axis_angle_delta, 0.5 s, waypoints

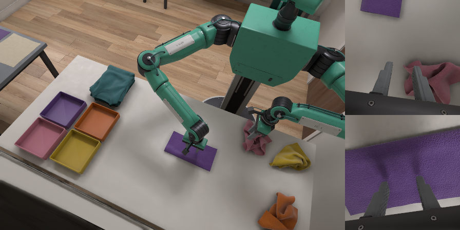R 563 -160 41, 0 0 -100, -2 -100 0, 45. L 441 69 183, 18 -17 -97, -98 -4 -18, 32. Base. Camera 977 -132 1049, -47 -17 -86, -41 91 4

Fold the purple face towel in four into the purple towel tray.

right position: 0.0 -0.1 -2.0; rotation: -0.50 0.86 0.10 0.1
left position: 0.0 0.0 0.0
base: 0.0 0.0 0.0
